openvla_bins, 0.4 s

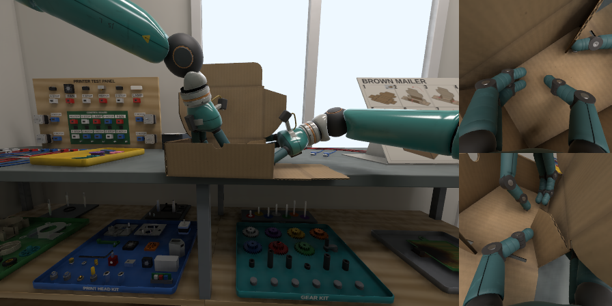R 56 14 463, -92 39 7, -13 -46 88, 28, tips 0 -12 143, 12 39 147, -12 27 148. L -33 14 448, 22 82 54, 75 21 -63, 28, tips 0 22 145, 12 -23 146, -12 -23 146. Base. Head 2 8. Camera 897, 0 -99 -14

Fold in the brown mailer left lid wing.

156 116 128 128 127 128 151 128 98 129 128 143 128 128 141 127 128 128 128 128 128 128 69 128 129 128 128 128 128 128 128 128 128 128 128 128 128
